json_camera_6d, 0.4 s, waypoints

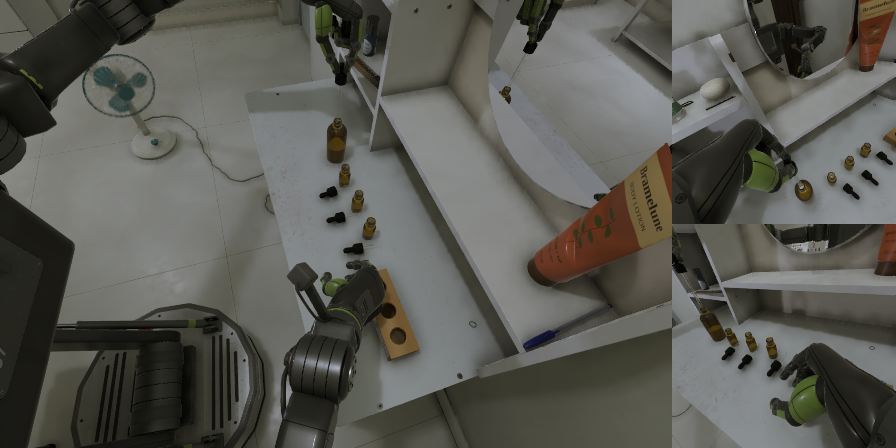R 8 83 580, -34 -13 93, 89 -38 27, 17, tips 15 24 124, 15 69 125, 6 43 74, -10 40 66, -22 39 60. L 10 -283 588, 5 77 64, -99 11 -5, 0, tips 15 -38 124, 17 -56 125, 7 -44 65, -10 -42 58, -22 -41 52. Base. Camera 594, 4 -51 -86
{"right": {"position": [0.008, 0.083, 0.580], "rotation": [-0.315, -0.917, -0.245, 0.887, -0.377, 0.266], "gripper": 0.017, "thumb": [0.015, 0.024, 0.124], "index": [0.015, 0.069, 0.125], "middle": [0.006, 0.043, 0.074], "ring": [-0.010, 0.040, 0.066], "little": [-0.022, 0.039, 0.060]}, "left": {"position": [0.010, -0.283, 0.588], "rotation": [0.112, 0.632, -0.767, -0.992, 0.112, -0.053], "gripper": 0.000, "thumb": [0.015, -0.038, 0.124], "index": [0.017, -0.056, 0.125], "middle": [0.007, -0.044, 0.065], "ring": [-0.010, -0.042, 0.058], "little": [-0.022, -0.041, 0.052]}, "base": [0.000, 0.000, 0.000]}

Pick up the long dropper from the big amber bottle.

{"right": {"position": [0.007, 0.083, 0.580], "rotation": [-0.316, -0.917, -0.245, 0.887, -0.377, 0.266], "gripper": 0.017, "thumb": [0.015, 0.024, 0.124], "index": [0.015, 0.069, 0.125], "middle": [0.006, 0.043, 0.074], "ring": [-0.010, 0.040, 0.066], "little": [-0.021, 0.039, 0.060]}, "left": {"position": [0.009, -0.277, 0.600], "rotation": [0.113, 0.632, -0.766, -0.992, 0.112, -0.054], "gripper": 0.000, "thumb": [0.016, -0.043, 0.123], "index": [0.018, -0.050, 0.123], "middle": [0.006, -0.044, 0.065], "ring": [-0.011, -0.042, 0.058], "little": [-0.021, -0.041, 0.052]}, "base": [0.000, 0.000, 0.000]}
